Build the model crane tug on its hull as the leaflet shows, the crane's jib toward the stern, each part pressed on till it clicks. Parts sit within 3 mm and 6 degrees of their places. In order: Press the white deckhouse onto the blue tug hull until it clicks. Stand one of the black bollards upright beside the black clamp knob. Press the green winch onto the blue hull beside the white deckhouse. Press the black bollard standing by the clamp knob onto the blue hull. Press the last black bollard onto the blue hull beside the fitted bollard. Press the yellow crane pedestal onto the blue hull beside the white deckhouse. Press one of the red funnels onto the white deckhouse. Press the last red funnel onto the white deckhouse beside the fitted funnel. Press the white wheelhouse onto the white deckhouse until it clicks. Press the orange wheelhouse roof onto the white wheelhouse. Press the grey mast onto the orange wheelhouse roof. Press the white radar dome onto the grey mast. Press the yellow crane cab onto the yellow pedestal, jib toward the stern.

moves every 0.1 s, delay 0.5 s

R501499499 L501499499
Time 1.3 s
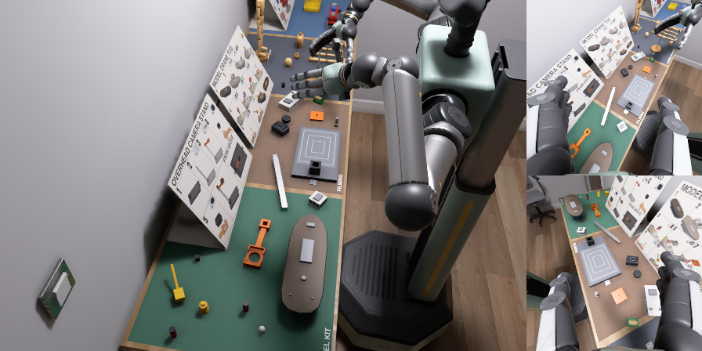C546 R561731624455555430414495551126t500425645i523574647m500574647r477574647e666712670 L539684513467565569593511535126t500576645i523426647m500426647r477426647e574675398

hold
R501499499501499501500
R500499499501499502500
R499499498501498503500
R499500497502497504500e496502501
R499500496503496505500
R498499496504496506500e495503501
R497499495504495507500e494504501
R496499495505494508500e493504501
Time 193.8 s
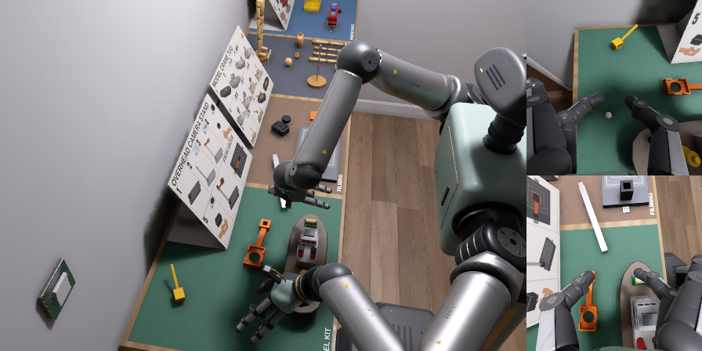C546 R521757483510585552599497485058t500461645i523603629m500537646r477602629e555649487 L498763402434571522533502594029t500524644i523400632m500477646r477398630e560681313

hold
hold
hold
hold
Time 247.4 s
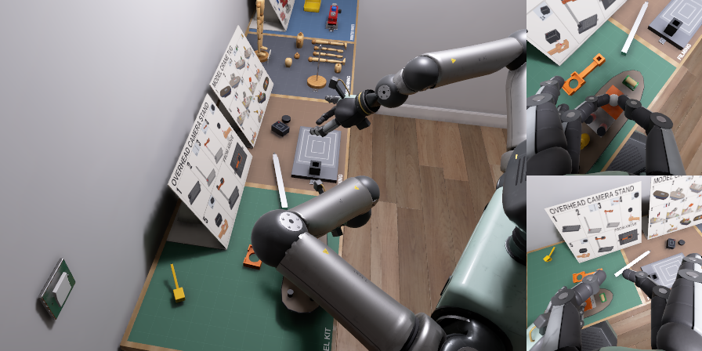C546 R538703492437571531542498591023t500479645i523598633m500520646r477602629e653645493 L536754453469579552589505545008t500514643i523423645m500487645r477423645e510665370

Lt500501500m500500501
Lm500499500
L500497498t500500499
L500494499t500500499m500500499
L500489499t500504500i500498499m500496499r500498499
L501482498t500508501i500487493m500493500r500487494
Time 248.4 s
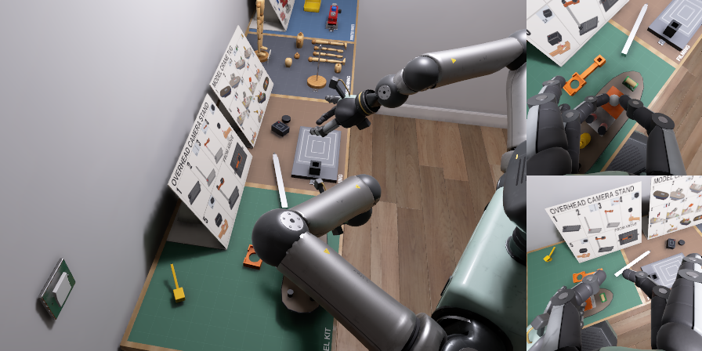C546 R538703492437571531542498591023t500479645i523598633m500520646r477602629e653645493 L536752453469579553589506545014t500516643i523423646m500485646r477423645e510664369

L500497499i500492494m500499500
Lr500496496
Li500498498r500498498
L498497497t500504500m500497500r500497497
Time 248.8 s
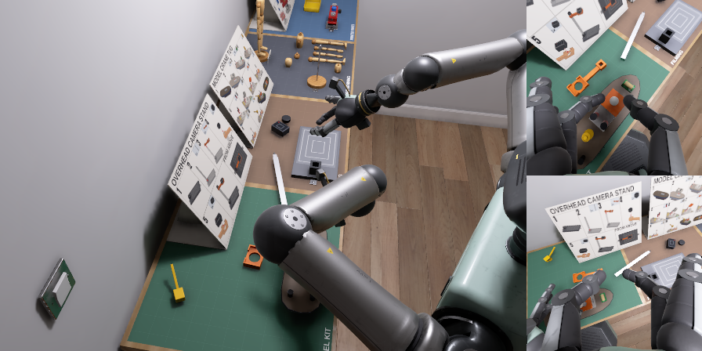C546 R538702491436571531542498591023t500479645i523598633m500520646r477602629e653645493 L537742453469579553589506545027t500523644i523406636m500478646r477406636e511658367

L493490495t500507500m500494500
L485485493499500499500t500510500m500491500
L473485489498501499500
L463488484497502498500m500495500
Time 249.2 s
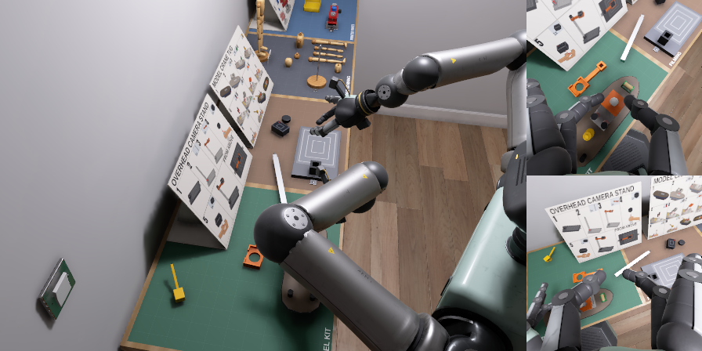C546 R538703492437571531542498591023t500479645i523598633m500520646r477602629e653645493 L536742453469579553589506545028t500524644i523398630m500477646r477401632e511658367

L454491481497502498500
L448493479496502498500
L445496478496502498500
L444498477496502498500e487506461
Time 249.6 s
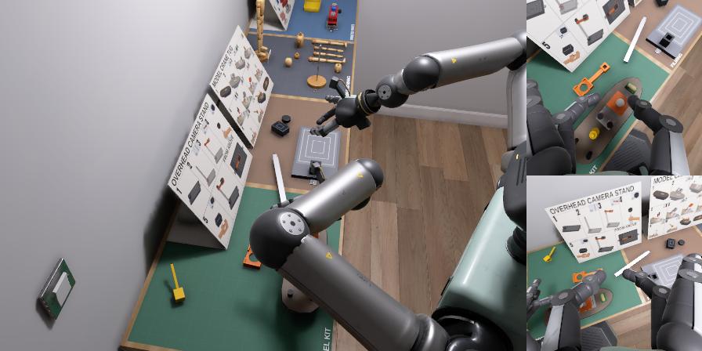C546 R538702492436571531542498591023t500479645i523598633m500520646r477602629e653645493 L530737451469580551590506544044t500532645i523398629m500470647r477400631e507656360

L445501477496501498500
L446502478497501499500
L445506478496502499500
L445510477496502498500
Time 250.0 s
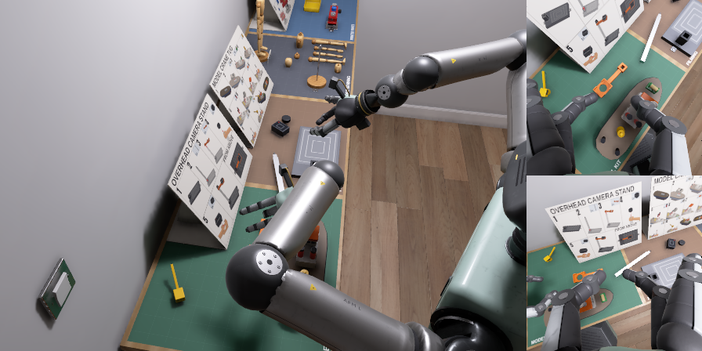C546 R538703491436571531542498591023t500479645i523598633m500520646r477602629e653645493 L508734442474584548591505541048t500534645i523398629m500468647r477400631e499658341

L446515478496502498500
L449520479497502499500
L452527480497501499500
L458534482497501499500
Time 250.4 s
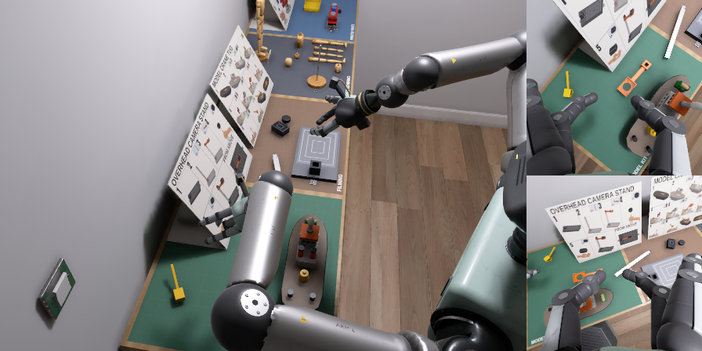C546 R538702491436571531542498591023t500479645i523598633m500520646r477602629e653645493 L484735433477587543592505538048t500534645i523398629m500468647r477400631e495662328

L464542485497501500500
L471547488498501500500
L480548491
L487545493499500500500
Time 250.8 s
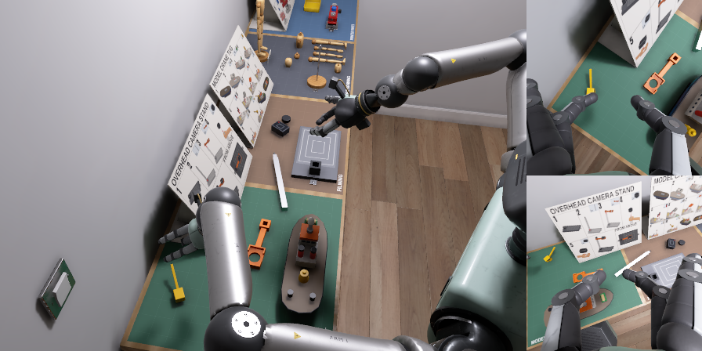C546 R538702491437571531542498591023t500479645i523598633m500520646r477602629e653645493 L461745424482590539593504535048t500534645i523398629m500468647r477400631e493668324

L493540495
L496534497
L499528498
L500522499
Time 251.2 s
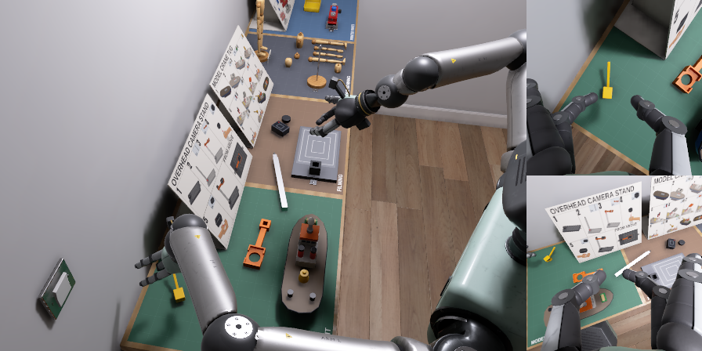C546 R538703491437571531542498591023t500479645i523598633m500520646r477602629e653645493 L448765418483592536594504534048t500534645i523398629m500468647r477400631e492678326

L500515499
L501510499500500501500
hold
L501500499
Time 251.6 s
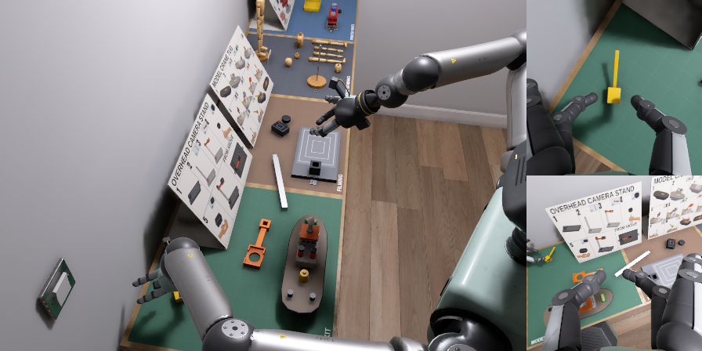C546 R538702491437571531542498591023t500479645i523598633m500520646r477602629e653645493 L445781417484592536594504534048t500534645i523398629m500468647r477400631e491686329

hold
hold
L500503500t500498500m500503500r500498498
L500508500t500496500m500505500
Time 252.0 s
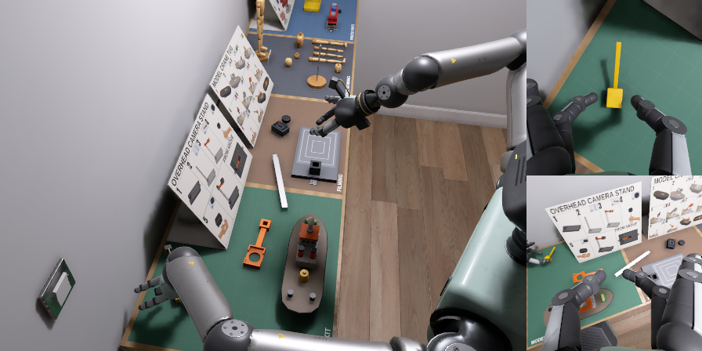C546 R538702491437571531542498591023t500479645i523598633m500520646r477602629e653645493 L445786417483592536594504534048t500534645i523398629m500468647r477400631e491688330

L501511500
L500512500t500496500m500505500
L500510500t500496500m500505500r500497497
L501506500t500496500m500505500
L501502499t500496500m500505500
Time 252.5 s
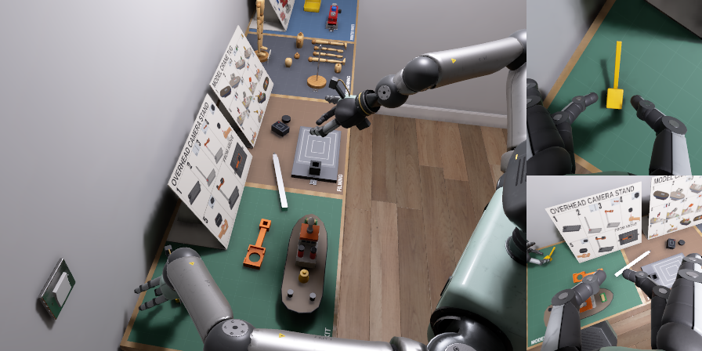C546 R538702491437571531542498591023t500479645i523598633m500520646r477602629e653645493 L445787417483592536594504534045t500533645i523398629m500470647r477400632e491689331

Lt500496500m500505500
Lt500496500m500505500
Lt500496500m500505500
Lt500496500m500505500
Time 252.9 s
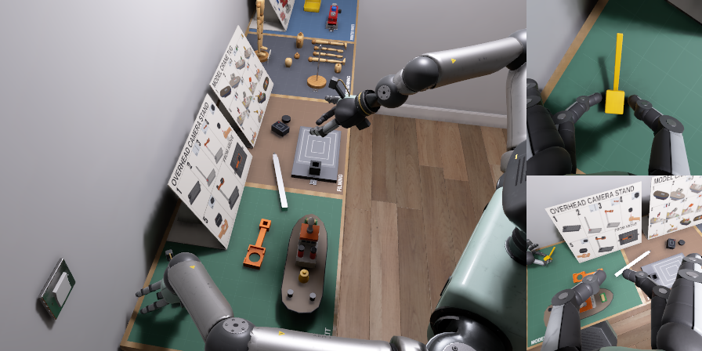C546 R538703491437571531542498591023t500479645i523598633m500520646r477602629e653645493 L445792418483592536594504534035t500529645i523398629m500475646r477401632e491691333

Lt500496500m500505500
Lt500496499i500501501m500507497r500497497
Lt500488496i500505504m500519492r500500499
Lt500481492i500506505m500529485r500503502
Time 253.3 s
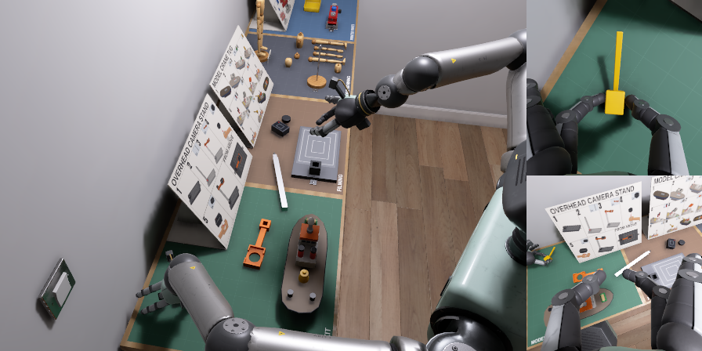C546 R538702491437571531542498591023t500479645i523598633m500520646r477602629e653645493 L445792418483592536594504534026t500525645i523398629m500481647r477401632e491692333

Lt500480492i500506505m500529485r500505504
Lt500479492i500506505m500530485r500504503
Li500506505r500503502
Li500507505
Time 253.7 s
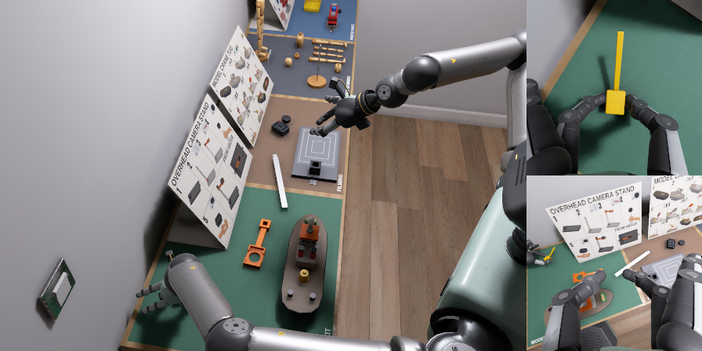C546 R538702491437571531542498591023t500479645i523598633m500520646r477602629e653645493 L445792418483592536594504534022t500523645i523399630m500483646r477402633e491691333

L501498499i500507504r500501500
L501492499
L501483500i500505503
L501467500i500507504
